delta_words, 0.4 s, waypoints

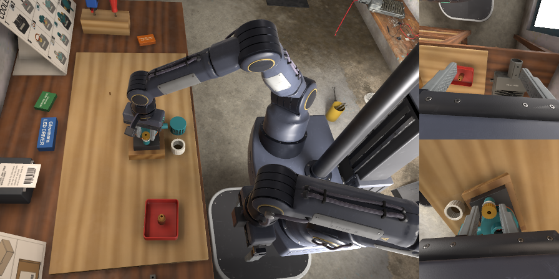R -90 887 556, 1 100 1, -98 1 20, 34. L 170 714 215, 0 100 0, 12 0 -99, 110. Base. Camera 1013, 11 84 53, 99 -12 0

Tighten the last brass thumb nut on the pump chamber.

R right 0 ccw 54 L right 0 tipaway 0 B500500500
